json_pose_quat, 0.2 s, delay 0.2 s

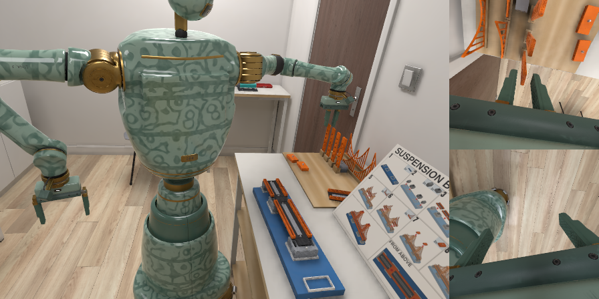R 152 -398 790, 0 0 -100, 0 -100 0, 110. L 79 680 952, 0 0 -100, -33 -94 0, 24. Base. Camera 965 -249 1376, -81 38 -44, 40 92 5
{"right": {"position": [0.152, -0.398, 0.790], "rotation": [0.001, 1.000, 0.001, 0.000], "gripper": 0.110}, "left": {"position": [0.079, 0.680, 0.952], "rotation": [0.000, 0.986, -0.167, -0.002], "gripper": 0.024}, "base": [0.000, 0.000, 0.000]}

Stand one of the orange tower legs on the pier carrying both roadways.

{"left": {"position": [0.079, 0.680, 0.903], "rotation": [0.000, 0.986, -0.167, -0.001]}}
